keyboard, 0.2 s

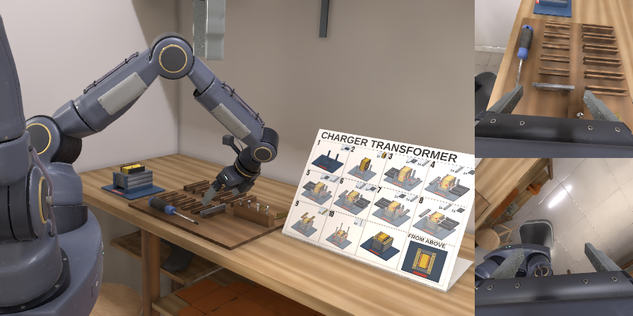R -39 12 614, 0 100 0, 20 0 -98, 110. L -31 419 1222, -47 76 44, 68 0 74, 110. Base. Camera 493, 1 25 97, 100 -3 0

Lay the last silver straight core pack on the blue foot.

L> a9 f14 w8
